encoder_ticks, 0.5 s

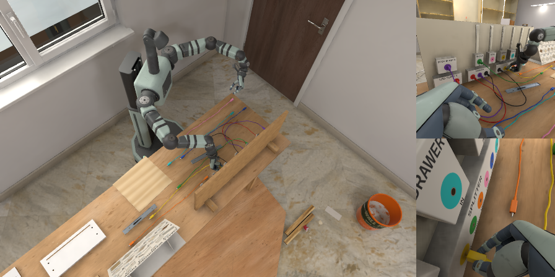R joints 89 45 78 79 67 26 95, 619 -351 54, 83 7 -56, -43 -56 -70, 1, tips 9 30 103, 14 49 105, 6 38 53, -9 36 47. L joints 95 43 83 61 55 -59 -76, 539 173 199, -54 -57 -62, -74 68 1, 15, tips 12 -20 104, 13 -59 105, 6 -36 62, -8 -34 55. Torso joints 711. Base. Camera 675 -1149 1892, -10 47 -88, 96 29 5
3065,2559,2935,2947,2807,2341,3128,1,9,30,103,14,49,105,6,38,53,-9,36,47,3133,2539,2995,2746,2679,1375,1187,15,12,-20,104,13,-59,105,6,-36,62,-8,-34,55,711,0,0,2048

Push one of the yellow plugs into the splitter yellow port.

3068,2534,2932,2888,2794,2319,3096,0,16,58,89,20,19,88,6,38,53,-8,36,48,3133,2532,2988,2735,2677,1368,1185,15,12,-20,104,13,-59,105,6,-36,62,-8,-34,55,711,0,0,2048
